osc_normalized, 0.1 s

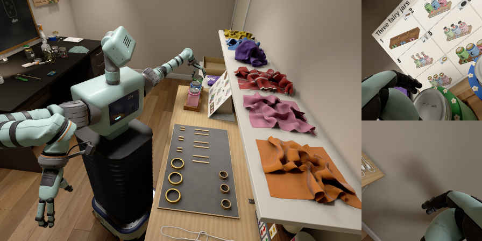R 358 -459 322, 0 0 -100, 50 -87 0, 81, tips 13 -10 103, 18 89 104, 3 90 105. L 35 821 150, 4 -2 -100, -76 -65 -2, 81, tips 13 11 103, 18 -89 104, 3 -89 105. Base. Camera 759 -533 852, -42 67 -61, 81 58 7

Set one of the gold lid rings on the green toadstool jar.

[0.000, 0.000, 0.000, 0.000, 0.000, 0.000, -1.00, 0.000, 0.000, 0.000, 0.000, 0.000, 0.000, 0.000, 0.000, 0.000, -0.004, 0.001, 0.032, 0.005, 0.020, -0.014, -1.00, 0.000, 0.000, 0.000, 0.000, 0.000, 0.000, 0.000, 0.000, 0.000, 0.000, 0.000, 0.000]
